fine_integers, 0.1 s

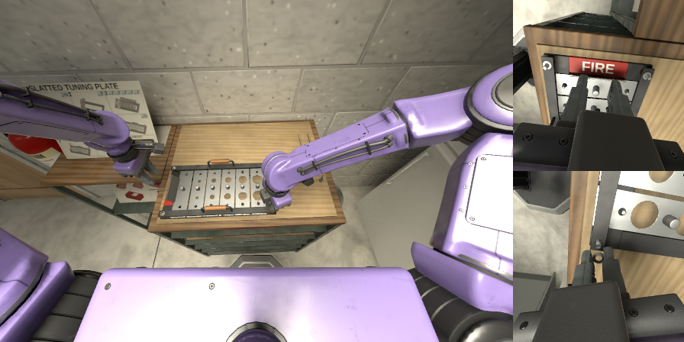R 329 -58 84, 0 0 -100, 92 38 0, 14. L 409 353 130, -1 0 -100, 100 -4 -1, 28. Base. Head 0 58. Camera 119 0 628, 53 0 -85, 0 -100 0
32933,-5761,8391,17459,26069,-43,1439,40941,35350,13041,-22606,-21761,68,2828,0,0,0,-25,10115

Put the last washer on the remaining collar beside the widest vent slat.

32843,-5755,7880,17468,26064,-37,1034,40921,35368,13041,-22609,-21766,69,2828,-2,0,2,-26,10113
